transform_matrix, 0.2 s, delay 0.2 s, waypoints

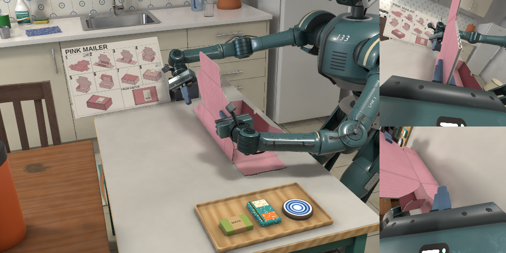R 615 -205 876, -2 77 -64, 78 -39 -49, 0. L 572 100 941, 0 -100 0, -100 0 8, 3. Base. Camera 999 1309 1515, -22 -87 -43, -96 27 -4
right matrix: 0.630 0.776 -0.019 0.615 0.507 -0.393 0.767 -0.205 0.588 -0.492 -0.642 0.876; gripper: 0.000
left matrix: 0.082 -0.997 0.003 0.572 0.002 -0.003 -1.000 0.100 0.997 0.082 0.002 0.941; gripper: 0.003
base: 0.000 0.000 0.000

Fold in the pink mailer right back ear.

right matrix: 0.625 0.780 -0.022 0.618 0.514 -0.390 0.764 -0.184 0.588 -0.489 -0.645 0.859
left matrix: 0.081 -0.997 0.006 0.577 0.006 -0.006 -1.000 0.100 0.997 0.081 0.005 0.938; gripper: 0.000
